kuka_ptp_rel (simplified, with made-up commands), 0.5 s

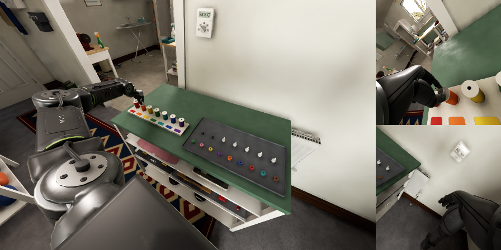R joints -64 76 92 125 87 -82 21, 375 -428 283, 0 0 -100, 100 0 0, 81, tips 13 -10 103, 18 89 104, 3 90 105, -11 90 102, -24 88 86. L joints 70 86 -88 65 83 -35 20, 460 694 80, 4 3 -100, -83 -55 -5, 3, tips 12 -30 104, 14 -52 105, 6 -38 52, -9 -36 47, -18 -35 43. Torso joints 737. Base. Head 38 46. Camera 114 48 558, 55 43 -72, 61 -79 0

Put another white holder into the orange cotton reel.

R: PTP_REL {A1 0.01, A2 0.05, A3 0.02, A4 -0.01, A5 0.00, A6 -0.03, A7 0.04}
L: PTP_REL {A1 -0.17, A2 -0.22, A3 0.01, A4 -0.39, A5 0.52, A6 -0.04, A7 -0.36}
L: GRIP(0.0)
